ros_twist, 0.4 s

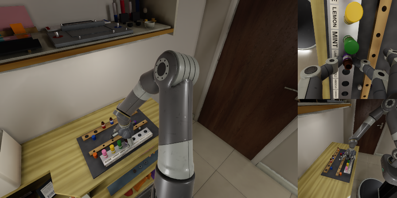R 505 -49 67, 7 1 -100, 99 7 8, 19, tips 0 -22 176, 30 95 176, 0 20 178, -30 95 176. Base. Camera 11 110 841, 64 -42 -64, -56 -83 0

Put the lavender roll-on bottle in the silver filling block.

twist: {linear: {x: 0.000, y: -0.001, z: 0.058}, angular: {x: 0.00, y: 0.00, z: 0.00}}
gripper: {position: 0.030}
thumb: {thumb_x: 0.000, thumb_y: -0.018, thumb_z: 0.002}
index: {index_x: 0.000, index_y: 0.018, index_z: -0.009}
middle: {middle_x: 0.000, middle_y: 0.021, middle_z: 0.002}
ring: {ring_x: 0.000, ring_y: 0.018, ring_z: -0.009}
cmd_vel: {linear: {x: 0.000, y: 0.000}, angular: {z: 0.000}}
